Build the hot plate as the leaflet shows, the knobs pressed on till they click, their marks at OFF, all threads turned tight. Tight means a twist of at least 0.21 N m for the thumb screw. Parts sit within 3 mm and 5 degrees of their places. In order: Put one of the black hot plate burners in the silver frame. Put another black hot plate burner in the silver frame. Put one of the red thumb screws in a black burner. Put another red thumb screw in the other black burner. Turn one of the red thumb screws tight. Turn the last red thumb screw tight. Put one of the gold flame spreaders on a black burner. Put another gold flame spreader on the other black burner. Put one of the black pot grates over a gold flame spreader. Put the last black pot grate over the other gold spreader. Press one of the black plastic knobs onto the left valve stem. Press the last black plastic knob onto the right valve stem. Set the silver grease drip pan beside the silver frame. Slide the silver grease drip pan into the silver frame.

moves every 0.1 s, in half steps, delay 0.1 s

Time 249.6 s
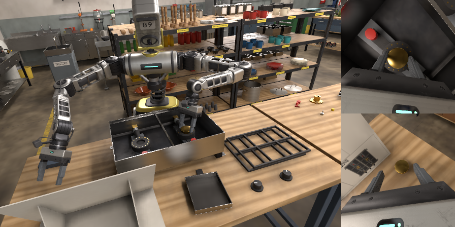C530 R371654392482572433403499525080e361596495 L511646461477594474425500566054e589591508

R492512495
R502500499497500499500
hold
hold
hold
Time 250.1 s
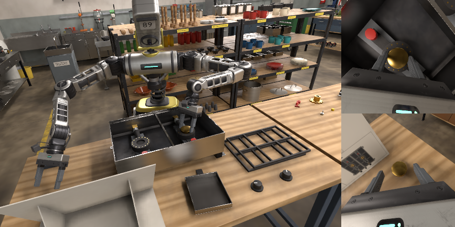C530 R369657391485569429402500520080e360599497 L511646462477594474425500566054e589591508

hold
R496516479 L500500500500500500517
R493532462502500499500
R495542470
R497542488 L500494500
R498534497 L501466502500498500500
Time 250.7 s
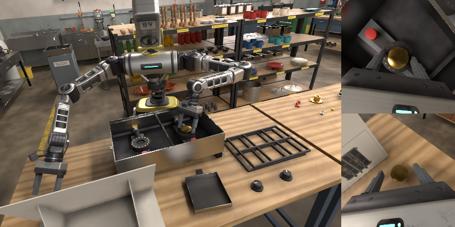C530 R368664386486570430402500520080e366602492 L511647461477594474425500566071e589591508

R500524500 L509438499500494500465
R500512500 L531436493498474501500
R500504500500500500460 L555448489498454501500e519474531
R500500500500500500460 L573462488497442502500e524478542
R500500500500500500460 L580472485496440500500
